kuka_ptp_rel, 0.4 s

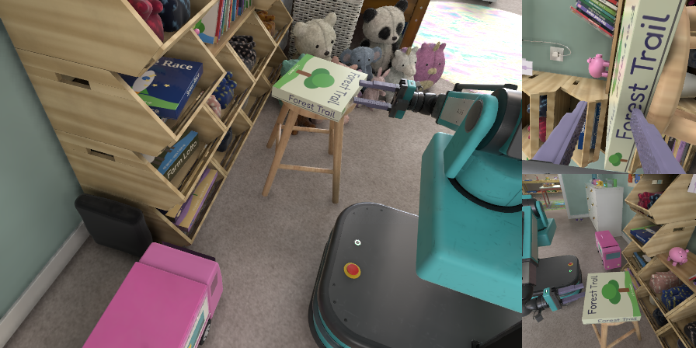R joints 88 60 91 87 -95 -30, 331 -492 501, 99 14 0, 0 0 -100, 58. Torso joints 288. Camera 349 596 1157, 18 -66 -73, -94 -34 7

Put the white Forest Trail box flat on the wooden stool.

PTP_REL {A1 -0.32, A2 0.06, A3 -0.8, A4 0.15, A5 0.29, A6 0.08}
GRIP(58.2)
